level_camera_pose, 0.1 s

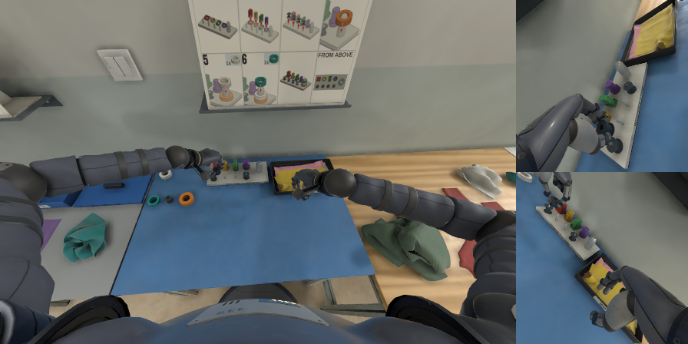R 157 550 338, 0 100 1, -32 0 95, 39, tips 15 20 125, 24 74 126, 6 74 126, -10 40 66, -21 39 59. L -178 576 460, -3 99 14, -64 9 -76, 10, tips 14 -32 124, 23 -59 125, 6 -55 126, -10 -43 56, -22 -42 51. Base. Head 0 52. Camera 658, 0 79 62, 100 0 0
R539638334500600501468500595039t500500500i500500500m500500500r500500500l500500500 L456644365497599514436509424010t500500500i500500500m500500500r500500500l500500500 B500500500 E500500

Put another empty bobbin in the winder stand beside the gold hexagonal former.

R545638333500600500471500596039 L460645366498599514436509424000t501493498i500503500m500504498r500501501
